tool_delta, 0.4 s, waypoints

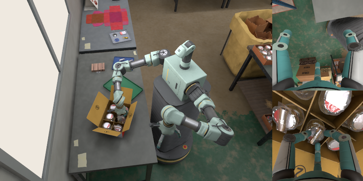R -133 1442 869, 0 100 0, 24 0 97, 40, tips 0 -28 147, 24 14 147, -24 14 147. L 167 1105 534, 0 100 0, -45 0 89, 142, tips 0 82 147, 71 -41 147, -71 -41 147. Base. Camera 2345, 0 78 62, 100 1 0

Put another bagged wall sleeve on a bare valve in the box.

R500500488500500500501t500500500i500501500m499500500 L500500500 B500500500
